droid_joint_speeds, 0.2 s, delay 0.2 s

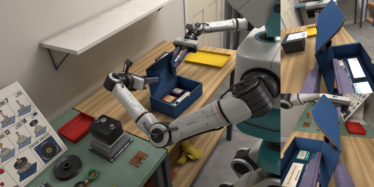R joints 72 54 -74 92 -44 53 -67, 520 -87 159, 10 90 -42, 99 -11 0, 27. L joints 55 24 -28 70 -77 91 -65, 539 57 158, -11 -90 -42, -99 12 0, 26. Torso joints 291. Base. Camera -83 849 761, 56 -61 -56, -79 -59 -15

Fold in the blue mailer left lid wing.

[-0.02, 0.08, 0.02, 0.04, 0.01, 0.00, -0.01, 0.66, 0.05, 0.01, 0.00, -0.11, 0.04, 0.09, -0.09, 0.66, 0.000, 0.000, 0.000, 0.00]
